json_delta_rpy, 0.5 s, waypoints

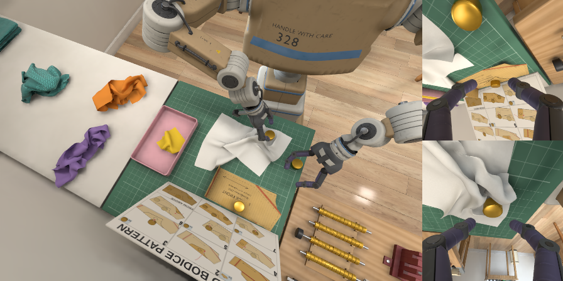R 358 -53 839, 2 47 -88, -100 5 0, 51, tips 0 -34 146, 0 33 146. L 511 42 869, 42 -49 -77, 76 65 0, 46, tips 0 32 146, 0 -31 146. Base. Camera 674 -141 1522, -32 -15 -94, -24 97 -7

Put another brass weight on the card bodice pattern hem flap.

{"right": {"position": {"x": 0.7, "y": 8.3, "z": -21.5}, "rotation": {"roll": -0.1, "pitch": 0.0, "yaw": 0.0}, "grip": 0.33, "thumb": {"thumb_x": 0.0, "thumb_y": 5.0, "thumb_z": 0.0}, "index": {"index_x": 0.0, "index_y": -5.0, "index_z": 0.0}}, "left": {"thumb": {"thumb_x": 0.0, "thumb_y": 0.1, "thumb_z": 0.0}, "index": {"index_x": 0.0, "index_y": -0.1, "index_z": -0.1}}}
